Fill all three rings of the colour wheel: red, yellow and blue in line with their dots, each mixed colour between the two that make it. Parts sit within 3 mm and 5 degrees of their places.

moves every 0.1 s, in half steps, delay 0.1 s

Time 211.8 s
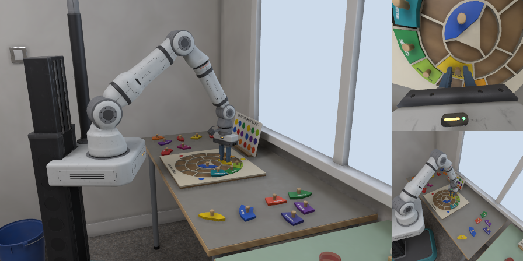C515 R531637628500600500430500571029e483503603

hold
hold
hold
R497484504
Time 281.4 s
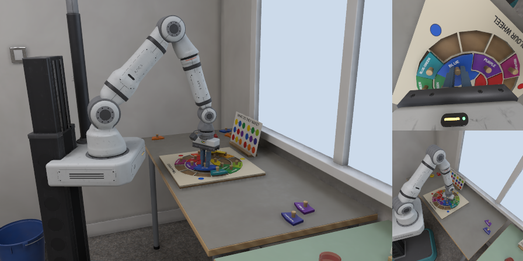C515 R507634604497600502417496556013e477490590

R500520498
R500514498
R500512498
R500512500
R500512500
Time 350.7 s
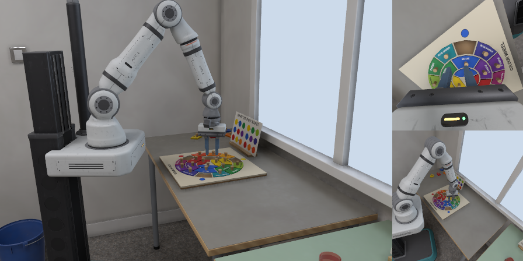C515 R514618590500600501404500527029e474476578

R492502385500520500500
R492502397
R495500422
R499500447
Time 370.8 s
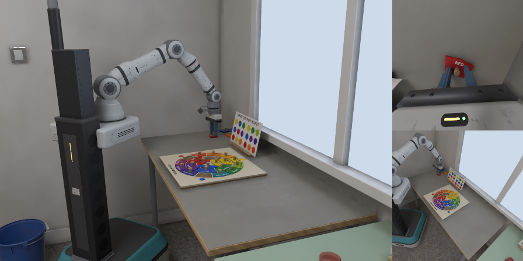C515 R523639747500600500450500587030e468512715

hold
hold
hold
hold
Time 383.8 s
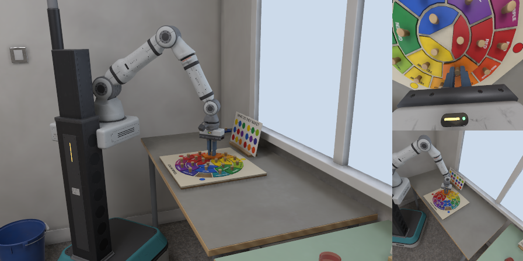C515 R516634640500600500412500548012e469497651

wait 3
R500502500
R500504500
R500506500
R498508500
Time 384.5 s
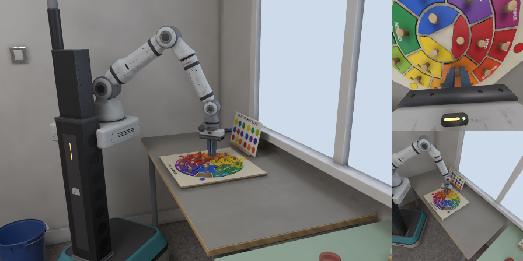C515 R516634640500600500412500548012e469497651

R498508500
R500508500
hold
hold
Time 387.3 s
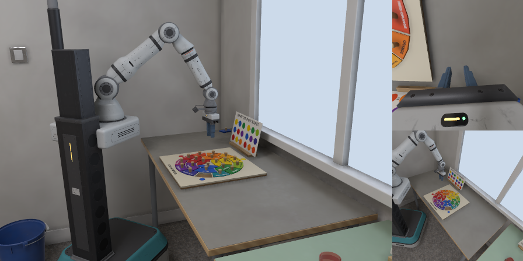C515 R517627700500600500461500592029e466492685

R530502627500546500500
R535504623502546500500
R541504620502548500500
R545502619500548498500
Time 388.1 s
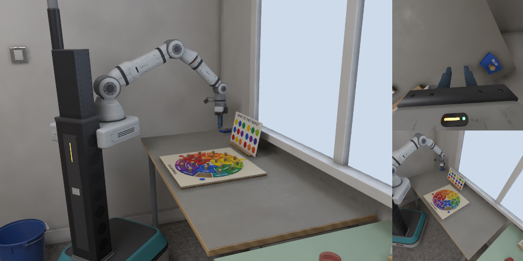C515 R534628752500600499528501596029e469512713

R544506592502528498500
R531504568500516498500
R521506546500506498500
R514504527
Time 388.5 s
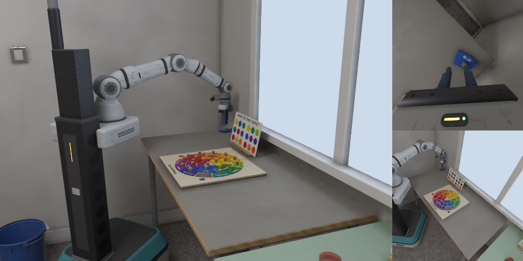C515 R541629770500600499544501590029e471530723

R508506513
hold
R502500502
hold
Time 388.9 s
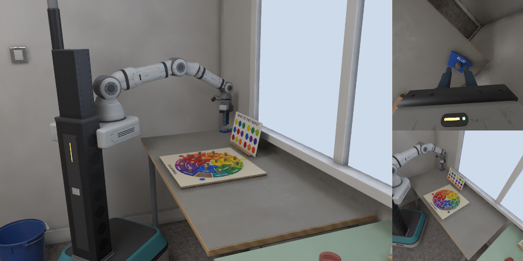C515 R543630772500600500544500590029e472536724

hold
hold
R500510500
R502520500
R502532500
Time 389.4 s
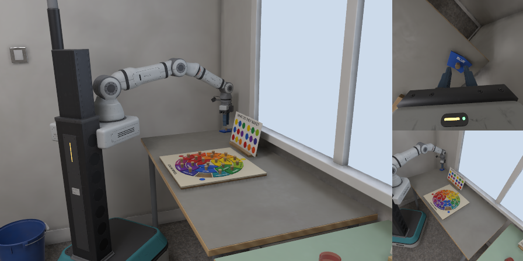C515 R543631772500600500544500590029e472537724

R502536500
R500530500
R500520500
hold
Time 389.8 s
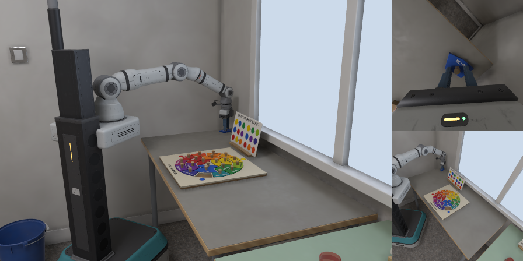C515 R543638773500600500544500590029e473543725

hold
R500500498500500500470
hold
hold
hold
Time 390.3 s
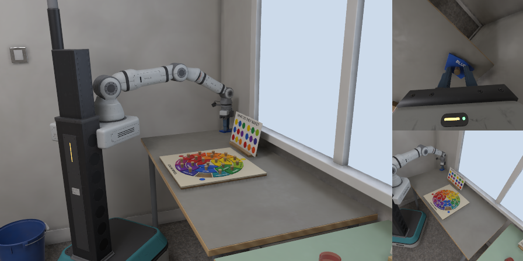C515 R543638773500600500544500590026e473543725

hold
hold
hold
hold
R498480500
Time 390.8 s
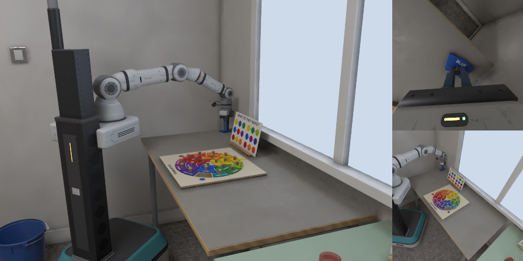C515 R543638773500600500544500590013e473543725

R495458493
R483440465500498500500
R467440432500494502500
R451456403500482502500
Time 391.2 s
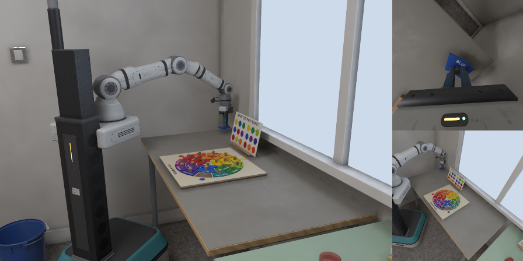C515 R541630768501600500543500590012e472534723

R442478387500468500500
R439494379500456502500
R437498376500446502500
R437500376500442502500
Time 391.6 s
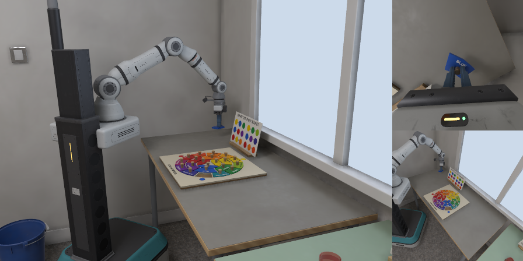C515 R529625744500600500519500598012e468509712

R437498378500440502500
R441500377500440502500
R445500376500442500500
R450500372498442500500
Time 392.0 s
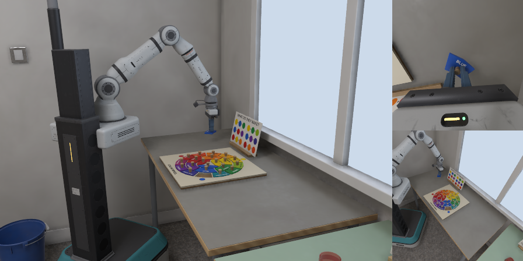C515 R517625717500600501475499597012e465495699

R454498371498440500500
R461500370500440502500
R467500369500440502500
R473500366500440500500
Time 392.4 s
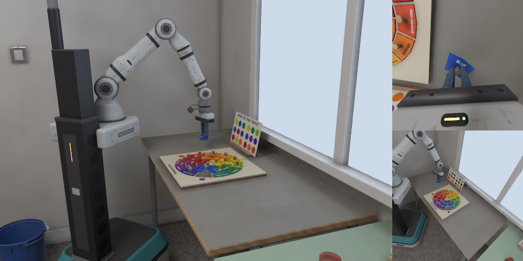C515 R508625690500600501437499578012e463487684

R478500365498440500500
R484500366498440500500
R490500365500440500500
R496500364500440500500
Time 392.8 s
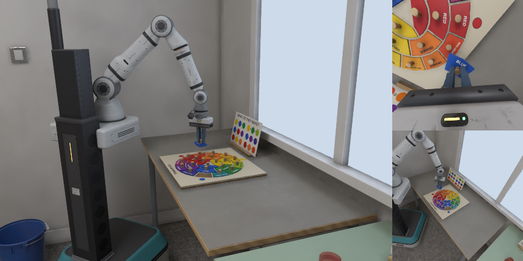C515 R504625662500600501410500543012e461485666

R500500362498440500500
R504500363498442500500
R508500364500442500500
R510502364500440500500
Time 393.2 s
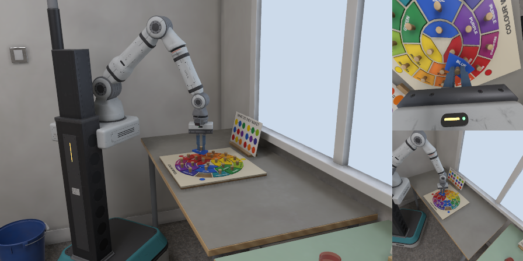C515 R504625633500600501400500502012e460486648

R510502364498440500500
R510504364498448500500
R507508369500456500500
R507520394500472500500
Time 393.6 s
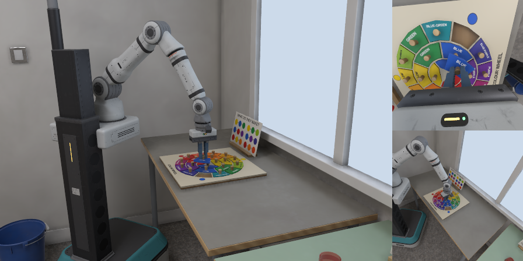C515 R506626604500600501407500463012e458492632

R506530424498484500500
R504532460
R501526482
R501518496
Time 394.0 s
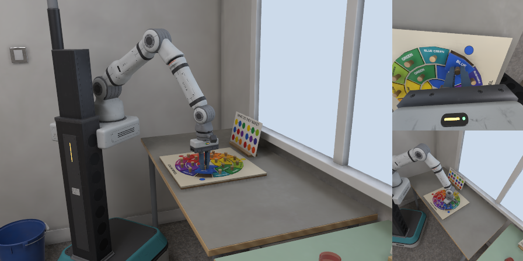C515 R507632590500600500412500453012e459502621

R500512500
hold
hold
hold
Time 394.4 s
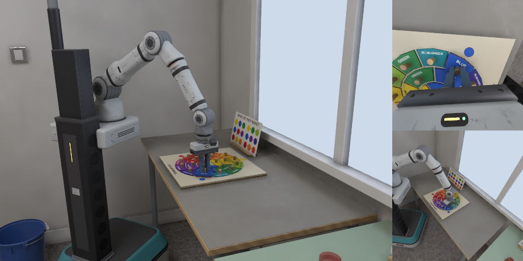C515 R507634589500600500412500453012e460503621

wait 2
R500502500
R500504500
R500506500
R500508500
R500508500
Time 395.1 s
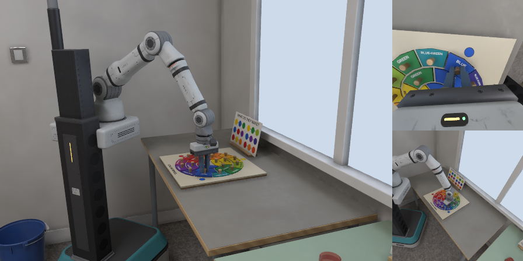C515 R507635589500600500412500453012e460503621

R500510500
hold
hold
hold
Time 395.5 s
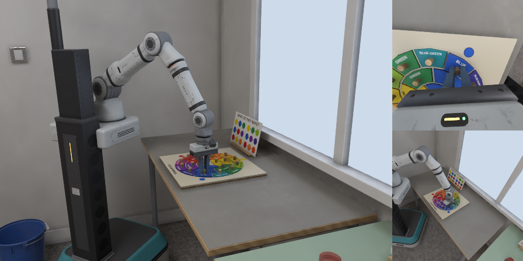C515 R506636589500600500412500453013e460504621

R502500500
R502496500
R502494500
R502492500
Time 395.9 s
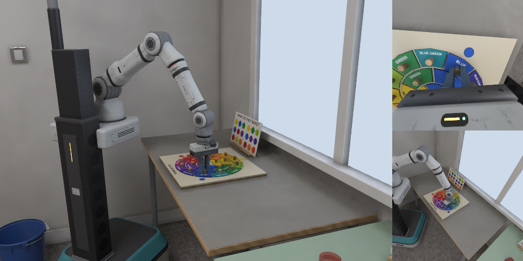C515 R507635589500600500412500453013e460503621

hold
hold
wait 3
R498500500501500504500
R498500500501500508500
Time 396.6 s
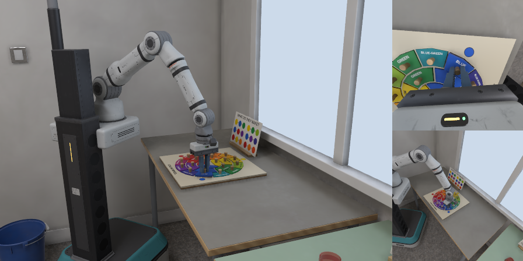C515 R507634589500600500412500453013e460503621

R498500500501500508500
hold
R500504500
R500506500
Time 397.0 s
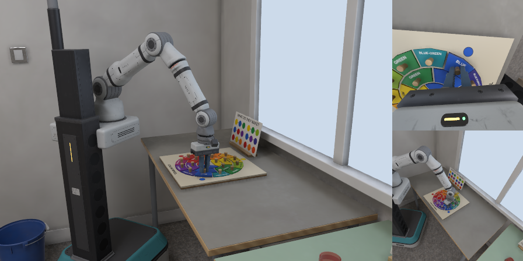C515 R506635589495600501412496453013e461504621

R500508500
R500508500
hold
hold
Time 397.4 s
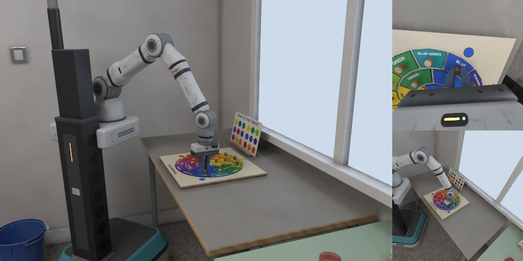C515 R506636589495600501412496453013e461505621

hold
R500500500500500500517
hold
hold
hold
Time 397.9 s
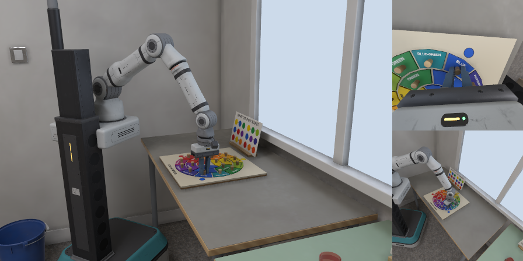C515 R506636589495600501412496453020e462505621

hold
hold
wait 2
R500486500
R500470500
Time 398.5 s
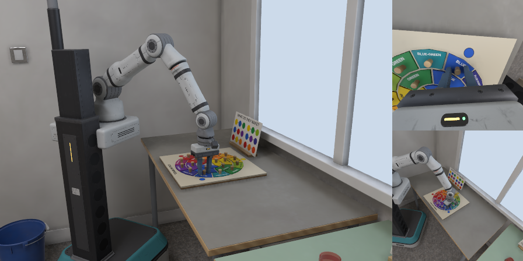C515 R506636589495600501412496453030e462505621

R500460500
R502456502500502498540
R498452510499510496540
R495448517499520496540
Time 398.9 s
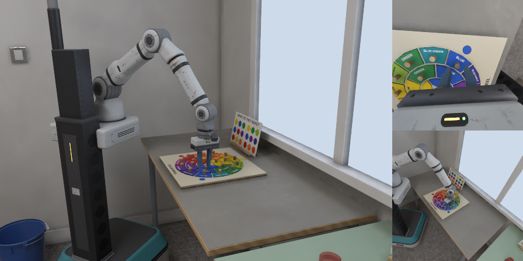C515 R507628590496600500411497454034e459500622

R494450523499540496540
R493454527500558498540
R489456531498574498540
R489456533498584498540
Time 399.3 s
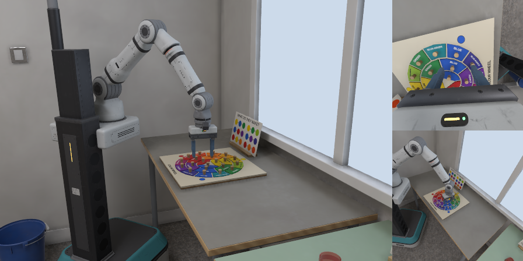C515 R505617595499600501401499486070e454491627

R488458537498588500535
R488462539500588500500
R488462539500588500500
R488462539500588500500
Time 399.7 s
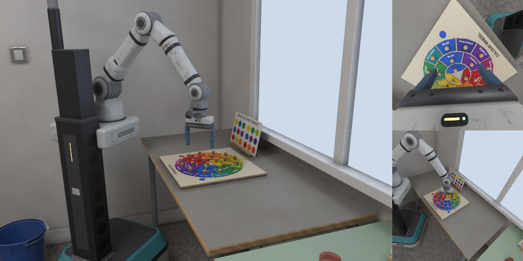C515 R502609603501600500412501548106e449483633

R487462540500588502500
R487462540502588502500
R486462538500588500500
R486462538500588500500
